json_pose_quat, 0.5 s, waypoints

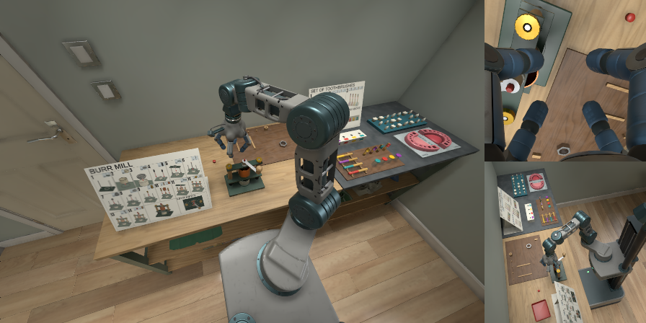R 523 50 1046, 6 4 -100, 92 -39 4, 63, tips 0 -41 157, 41 0 157, 0 41 157, -41 0 158. Base. Head -15 50. Camera 14 143 1561, 62 -17 -76, -26 -97 0
{"arm": {"position": [0.523, 0.050, 1.046], "rotation": [0.002, 0.834, 0.550, 0.035], "gripper": 0.063, "thumb": [0.000, -0.041, 0.157], "index": [0.041, 0.000, 0.157], "middle": [0.000, 0.041, 0.157], "ring": [-0.041, 0.000, 0.158]}, "base": [0.000, 0.000, 0.000], "head": [-0.264, 0.871]}

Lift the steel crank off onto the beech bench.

{"arm": {"position": [0.470, 0.010, 1.049], "rotation": [0.004, 0.789, 0.613, 0.038]}}
